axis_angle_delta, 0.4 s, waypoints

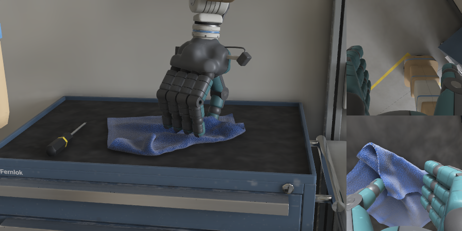R 247 -668 48, -4 15 -99, -25 95 16, 79, tips 0 -54 181, 43 51 184, 14 51 184, -14 51 184, -43 51 184. L 652 241 98, 0 0 -100, 0 -100 0, 156, tips 0 97 180, 43 -93 183, 14 -93 183, -14 -93 183, -43 -93 183. Camera -586 -41 407, 79 -53 -32, -57 -82 -3

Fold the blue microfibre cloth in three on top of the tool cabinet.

right position: 0.1 0.6 1.2; rotation: 0.98 0.20 -0.01 0.2; gripper: 8.0; thumb: 0.0 -0.1 0.0
left position: 0.0 0.0 0.0
